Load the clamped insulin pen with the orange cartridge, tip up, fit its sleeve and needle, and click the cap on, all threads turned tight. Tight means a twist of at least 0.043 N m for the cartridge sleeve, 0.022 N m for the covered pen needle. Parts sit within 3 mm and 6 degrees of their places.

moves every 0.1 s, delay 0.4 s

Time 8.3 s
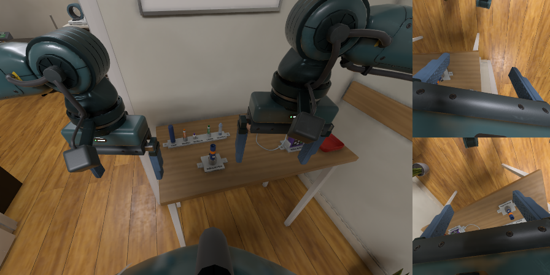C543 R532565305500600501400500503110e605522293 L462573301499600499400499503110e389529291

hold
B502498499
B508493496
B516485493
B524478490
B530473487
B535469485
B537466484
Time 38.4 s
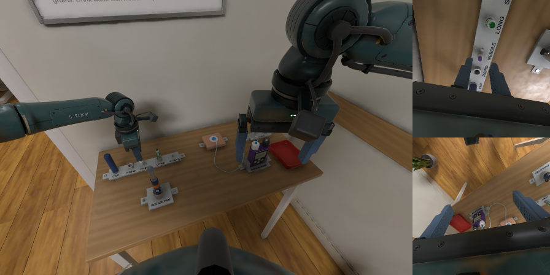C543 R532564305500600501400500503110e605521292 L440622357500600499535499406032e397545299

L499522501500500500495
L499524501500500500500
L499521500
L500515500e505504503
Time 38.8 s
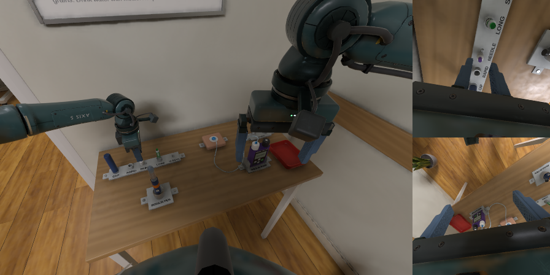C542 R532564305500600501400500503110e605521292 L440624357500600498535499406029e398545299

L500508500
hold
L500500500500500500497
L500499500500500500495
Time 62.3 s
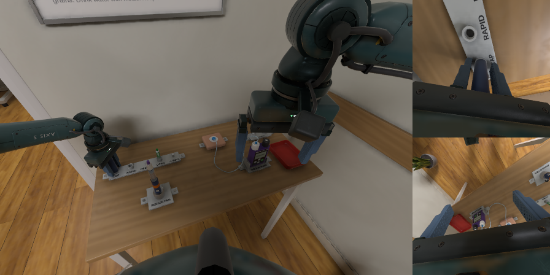C543 R532564305500600501400500503110e605521292 L416633349500600499483499401034e385547288

hold
hold
hold
L500492500
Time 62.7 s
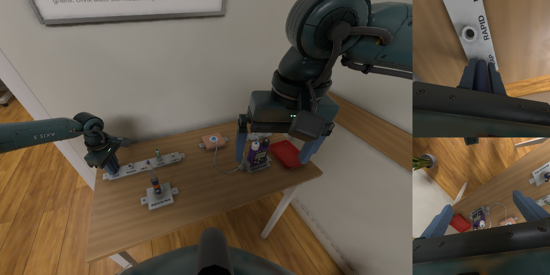C543 R532564305500600501400500503110e605521292 L417633349500600499483499401022e385547288

L500484500
L500475500
L500469500
L502458500
L505450499
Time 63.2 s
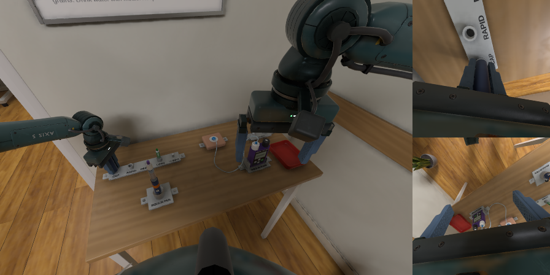C543 R532564305500600501400500503110e605521292 L417631349500600499483499401021e385546287

L509446496
L515448492499499499500
L524452487e500480498
L532458484
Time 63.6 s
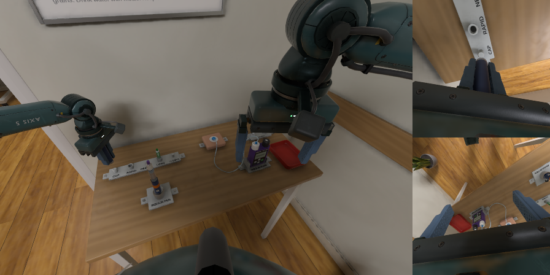C543 R532564305500600501400500503110e605521292 L417612349500600500483500401021e382540284

L541468480
L546478477
L549488475
L550494474
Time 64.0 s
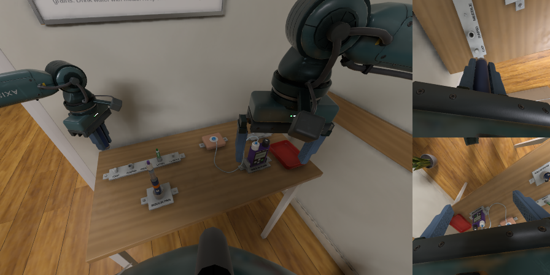C542 R532565305500600501400500503110e605522292 L427592344500600499484499401021e382532283

L549500474
L544502477e518493517
L533503483
L521501489
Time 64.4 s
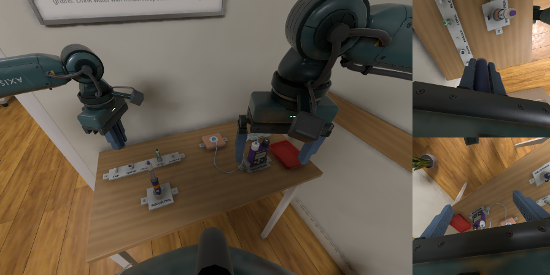C543 R532565305500600501400500503110e605522292 L444585334500600499484499401021e385529287

L510501494
hold
hold
hold
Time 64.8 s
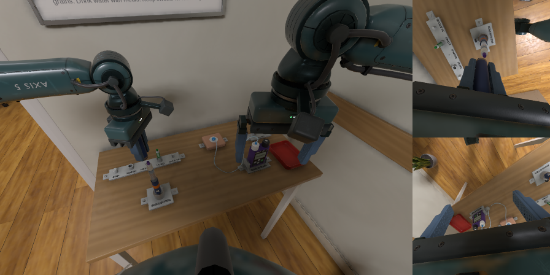C542 R532565305500600501400500503110e605522292 L460586326500600499484499401021e392527293

L499504501
L499509501500500501500
L499513500
L500515500
L500516500
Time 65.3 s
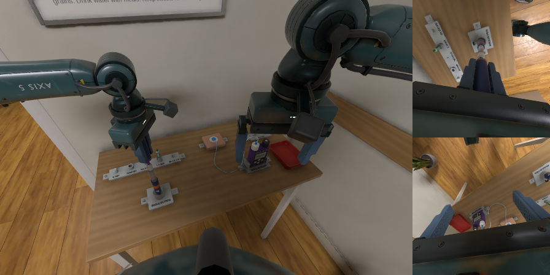C543 R532565305500600501400500503110e605522292 L462586325500600499484499401021e393527294

L500516500
L500516500
L500517500
L499520500
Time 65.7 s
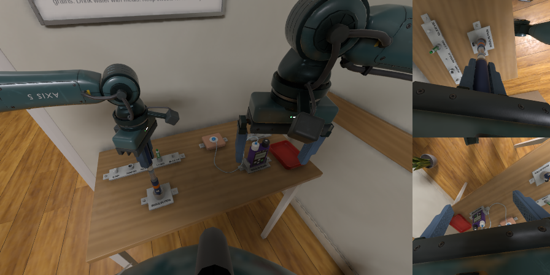C543 R532565305500600501400500503110e605522292 L462592325499600499484499401021e393529295

L500523500
L500521500
L500517500
L500513499
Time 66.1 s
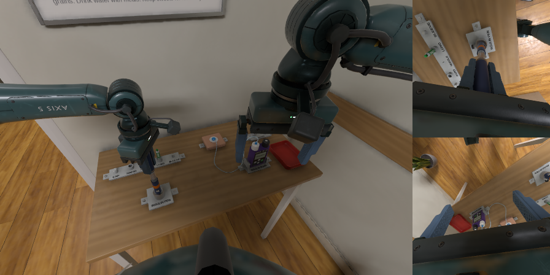C543 R532565305500600501400500503110e605522292 L462599325499600499484499401021e394532296

L500509499e501500501
L500505500
hold
hold
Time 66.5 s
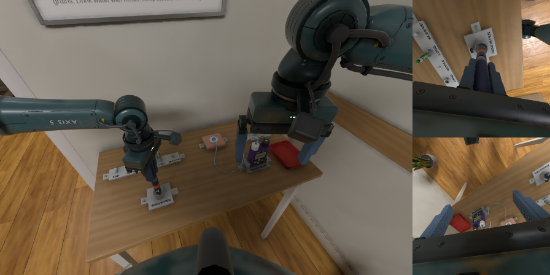C543 R532565305500600501400500503110e605522292 L462608325499600499484499401021e394537297

hold
L500502500
L500505500
L500509500
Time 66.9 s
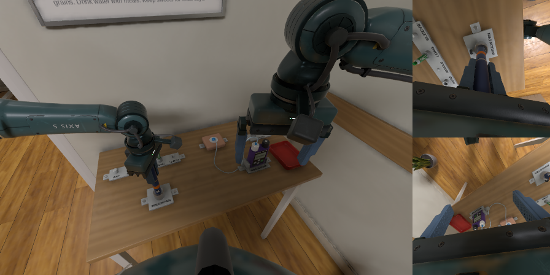C543 R532565305500600501400500503110e605522292 L462610324500600499484499401021e394537297

L500512499
L499515499
L499517499
L499518499
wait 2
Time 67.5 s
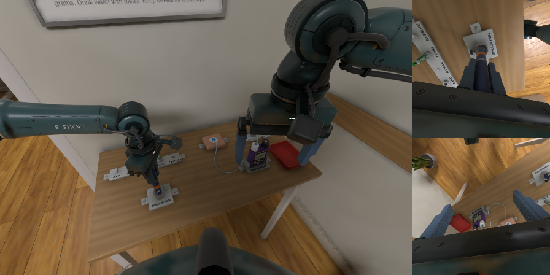C542 R532565305500600501400500503110e605522293 L462611325499600499484499401021e395538298

L499513499
L499509499
L499504499
L499500499
L499499499
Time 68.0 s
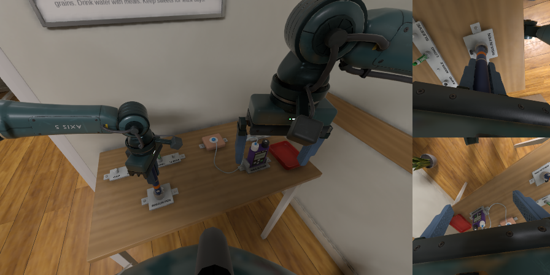C542 R532566305500600501400500503110e605522293 L462611325500600499484499401021e395538298

hold
hold
hold
L500499499500501500525
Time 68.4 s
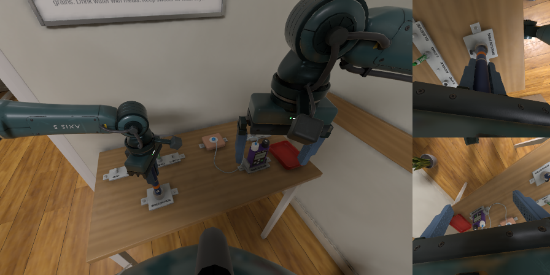C543 R532565305500600501400500503110e605522292 L462610324500600499484499401021e394538297

hold
hold
hold
hold
hold
